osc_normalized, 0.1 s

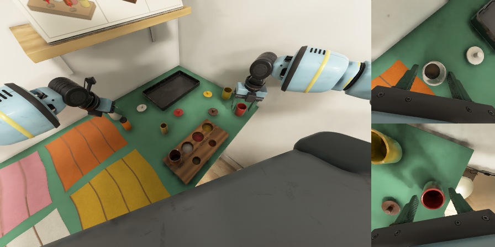R 496 -409 43, 0 0 -100, -52 -86 0, 69. L 668 175 41, 37 -18 -91, -44 -90 0, 66. Base. Head -19 54. Camera 197 -24 480, 55 -19 -81, -32 -95 0

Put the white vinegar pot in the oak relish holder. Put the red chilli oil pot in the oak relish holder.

[0.000, 0.000, 0.000, 0.000, 0.000, 0.000, -0.13, 0.000, 0.000, 0.000, 0.000, 0.000, 0.000, -0.07, 0.000, 0.000, 0.000, 0.000, 0.000]
